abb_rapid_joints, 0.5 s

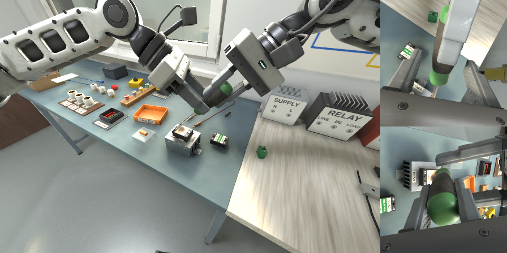R joints 102 42 -81 108 -60 65 67, 401 -16 240, 0 67 -75, 0 75 67, 29. L joints 94 41 -74 109 115 -65 -22, 401 8 230, 0 -71 -71, -100 0 0, 56. Torso joints 377. Base. Head 6 42. Camera 123 9 397, 74 8 -67, 11 -99 0
T_ROB_R: MoveAbsJ [102.2,41.8,-80.8,107.5,-60.0,64.7,66.6], vmax, fine, tool0;
T_ROB_R: g_MoveTo 28.9;
T_ROB_L: MoveAbsJ [93.7,41.5,-73.8,108.8,115.3,-64.7,-22.3], vmax, fine, tool0;
T_ROB_L: g_MoveTo 55.9;
Set_torso [377.4];
Set_base [0.0,0.0,0.0];
Set_head [6.2,42.0];

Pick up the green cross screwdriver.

T_ROB_R: MoveAbsJ [108.4,34.1,-85.1,101.1,-59.8,68.8,80.5], vmax, fine, tool0;
T_ROB_R: g_MoveTo 18.9;
T_ROB_L: MoveAbsJ [90.7,46.9,-69.5,95.7,124.2,-80.3,-45.7], vmax, fine, tool0;
T_ROB_L: g_MoveTo 65.6;
Set_torso [376.4];
